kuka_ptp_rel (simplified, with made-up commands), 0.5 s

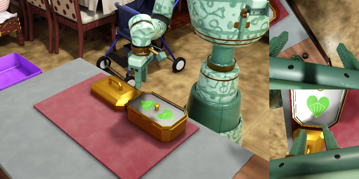R joints -5 8 24 118 128 151 -143, 284 -388 153, 0 0 -100, 88 -47 0, 36. L joints 90 10 -91 105 123 -109 130, 348 -23 356, 0 0 -100, 0 100 0, 110. Torso joints 478. Base. Camera 1198 -446 750, -82 3 -57, 4 100 -1

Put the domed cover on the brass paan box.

R: PTP_REL {A1 -6.25, A2 -5.34, A3 19.95, A4 0.98, A5 7.67, A6 -8.57, A7 0.57}
L: PTP_REL {A1 0.00, A2 -0.04, A3 -0.01, A4 -0.05, A5 0.01, A6 0.00, A7 0.00}
